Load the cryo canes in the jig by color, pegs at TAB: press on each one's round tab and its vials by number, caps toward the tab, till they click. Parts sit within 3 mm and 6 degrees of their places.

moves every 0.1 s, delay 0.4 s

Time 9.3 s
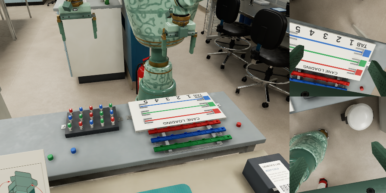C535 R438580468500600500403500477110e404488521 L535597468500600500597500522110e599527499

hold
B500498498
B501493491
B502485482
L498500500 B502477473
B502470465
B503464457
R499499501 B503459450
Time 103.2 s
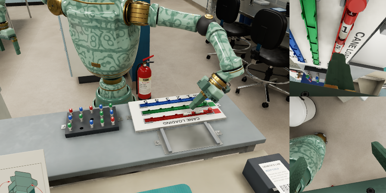C535 R319625538500600500408500540110e323530598 L546635430439578487516496401000e572579509

L458499501493512487500e498499491
L458499501492512487500e497497487
L457499501492512486500e495494481
L457499502493512486500
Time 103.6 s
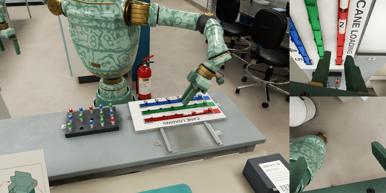C535 R319625538500600500408500540110e323530598 L535631430453587487498485401024e572578508

L457499502493512487500
L458500501493512487500
L458500501493512487500
L458499502492511487500
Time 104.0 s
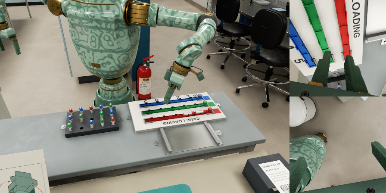C535 R319625538500600500408500540110e323531598 L517631431469594484477476406024e570576500

L457499502492512486500
L457499502492512486500e467488455
L457500502493512486500e460485454
L458500502493512487500
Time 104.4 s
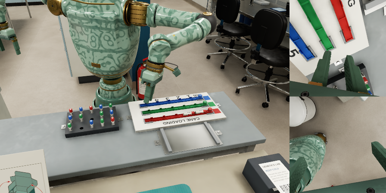C535 R319625538500600500408500540110e323531598 L499631432485596478456473414024e564572486

L458501502493512487500
L458501502492511487500
L458502502492511486500
L458504502493512486500
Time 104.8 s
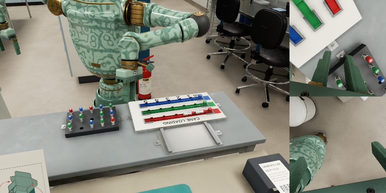C535 R319625538500600500408500540110e323531598 L481631433500595468437475426024e547566467

L459505502493512486500
L462505503493512487500
L469504503492512487500
L476504502493512487500
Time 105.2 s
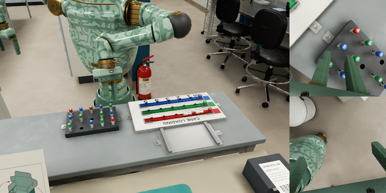C535 R319625538500600500408500540110e323530598 L463632433512589457421482441024e522562453

L485503501494510489500
L492502501496507493500
L498500501498503496500
L500500500499501499500
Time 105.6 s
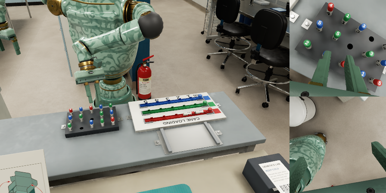C535 R319625538500600500408500540110e323530598 L448634434521580444410494457024e499561449

hold
hold
L500504501
L501510501
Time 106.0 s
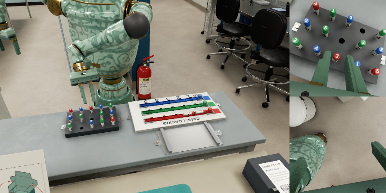C535 R319625538500600500408500540110e323531598 L445635435524575439406501465024e494561449

L501514500
L500515500
L500512500
L500508500
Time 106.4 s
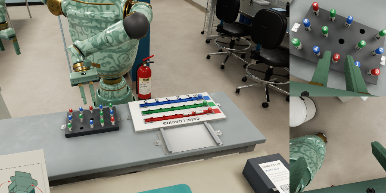C535 R319625538500600500408500540110e323531598 L445636435523575438406500465024e493562448

hold
hold
hold
L500499501500500500476
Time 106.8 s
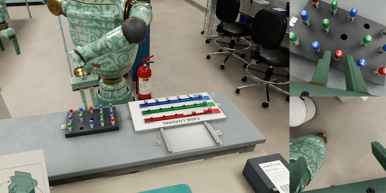C535 R319625538500600500408500540110e323531598 L445642434523575439406500465024e493566448

hold
hold
L501500500
L501496500
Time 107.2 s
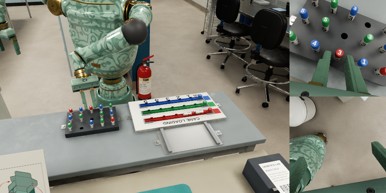C535 R319625538500600500408500540110e323531598 L445642434523575439406500465016e493566448

L500490500
L500481500501499501500
L501471500502498503500
L504469500503495506500
L508478499505491510500
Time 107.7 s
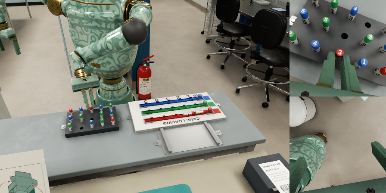C535 R319625538500600500408500540110e323531598 L445641434523575439406500465011e493565448

L513488499507489512500
L520495498507488513500
L527498498507488514500
L533499498507489514500
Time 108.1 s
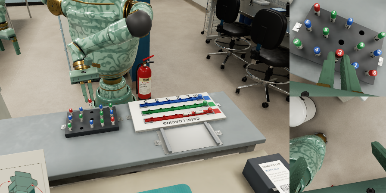C535 R319625538500600500408500540110e323531598 L446631434521579442408495460011e500558449

L536500498508489513500
L538500498508489513500
L538500498507488513500
L538499498507488513500
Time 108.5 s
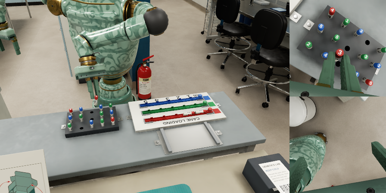C535 R319625538500600500408500540110e323531598 L455628433513588454419483444011e520560452

L538499497507489513500
L538500497507489513500
L538500498507488513500
L538500499507489513500
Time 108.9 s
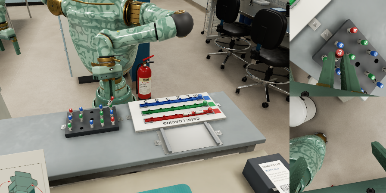C535 R319625538500600500408500540110e323531598 L471628432502594465433476430011e543565463

L538500498507489513500
L538500497507488513500
L537500497507488512500
L538500498507489513500
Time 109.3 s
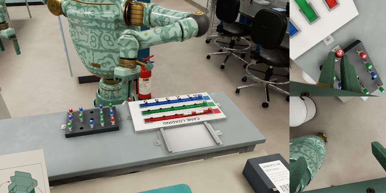C535 R319625538500600500408500540110e323531598 L486628431489596475451473417011e559570479

L538501498507489513500
L538503498507489513500
L537506498507489513500e506508521
L537510499507489513500e504508517
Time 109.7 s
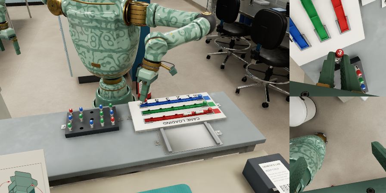C535 R319625538500600500408500540110e323531598 L502628429474595482471474408011e568573494

L536513499507488513500e503507513
L533515499507489512500e502504508
L528516499507489513500
L523516499508489513500
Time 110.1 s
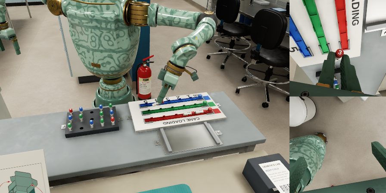C535 R319625538500600500408500540110e324531598 L518630428458590486491481402011e571576503

L516512499507490512500
L510508500505492509500
L504504500503495505500
L501501500501497502500
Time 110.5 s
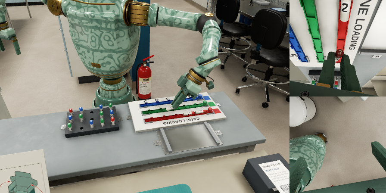C535 R319625538500600500408500540110e323531598 L531637428443581488510492401011e572577505

hold
L500500501
hold
L500502501
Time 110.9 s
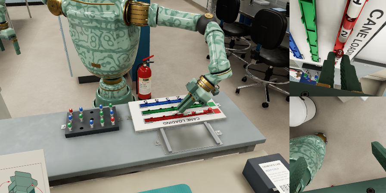C535 R319625538500600500408500540110e323531598 L535640427436575487520500402011e571578504

L501506501500501500500
L501508501
L501507500
L500505500
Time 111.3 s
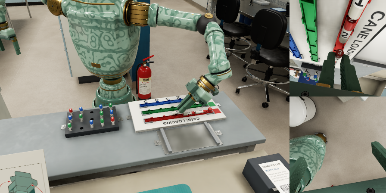C535 R319625538500600500408500540110e323531598 L535640427436575486521500402011e572578504

L497503499
L497502499
L498503500
hold
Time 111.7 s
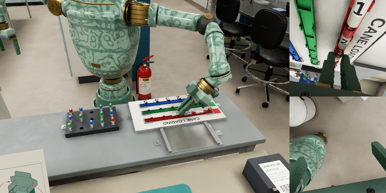C535 R319625538500600500408500540110e323531598 L535643428436575487520500402011e571578503

L500502501
L500502500500500500512
hold
hold
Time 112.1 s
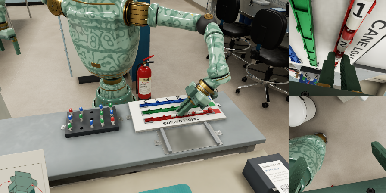C535 R319625538500600500408500540110e323531598 L535644427435575487520500402011e571578503

hold
L500496501
L501492501
L501491500
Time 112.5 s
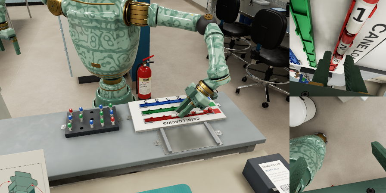C535 R319625538500600500408500540110e323531598 L535645427435575487520500402023e571578502

L501494500
hold
hold
L500500500500500500477
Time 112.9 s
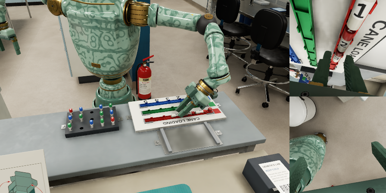C535 R319625538500600500408500540110e323531598 L535643427435575487520500402023e571578503

hold
hold
hold
hold
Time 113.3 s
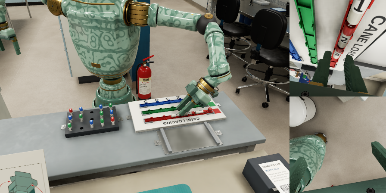C535 R319625538500600500408500540110e323531598 L535642427435575487520500402019e571577503

L499503500
L499506500500500499500
L499508500
L498510501
L498511501501500499500
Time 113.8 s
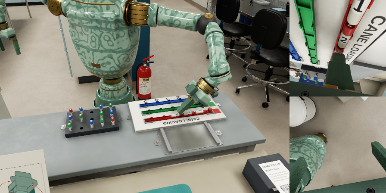C535 R319625538500600500408500540110e323531598 L535642427435575487520500402000e571577503

hold
L498512500
hold
hold
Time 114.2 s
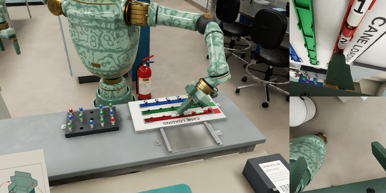C535 R319625538500600500408500539110e323531598 L535643427436575486520499402000e571577503

L498512500501501498500
hold
hold
L500505501501500500500
L501499501501500501500
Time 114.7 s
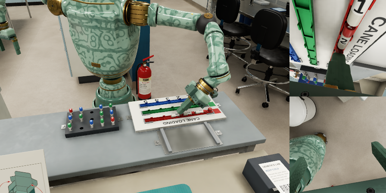C535 R319625538500600500408500540110e323531598 L535643427436576486520499402000e571577503

L501492501
L500485500499501499500
L497476500497504495500
L494472499495508491524e501500506
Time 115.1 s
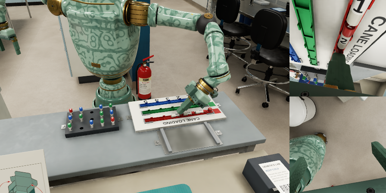C535 R319625538500600500408500540110e323531598 L535642427436575487520499402000e571577503

L490479498494510488500e500501500
L486489497493511487500
L482496496493512486500
L478499496493512486500
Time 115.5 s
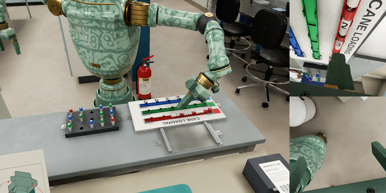C535 R319625538500600500408500540110e323531598 L534634427440579487514494401003e572577505

L474499495493512487500
L472499495492512487500
L471500495492512486500
L471500495492511486500
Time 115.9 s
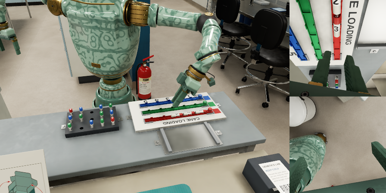C535 R319625538500600500408500540110e323531598 L526631426455588487495483402024e571576502

L471499495493511487500
L471499495493512487500
L470499495493512486500
L471500495492512486500
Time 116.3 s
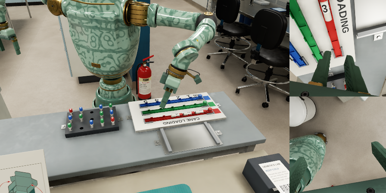C535 R319625538500600500408500540110e323531598 L515631424471594483474475407024e568574495

L471500495492512486500
L471499495492511487500e479491471
L471499495492511486500
L471499495493512486500
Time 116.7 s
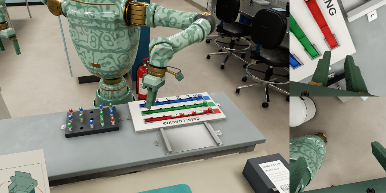C535 R319625538500600500408500540110e323531598 L502631422486596476453473416024e562571484

L471501495493512486500
L471501495492512486500
L471503496492512487500
L472504496493512487500
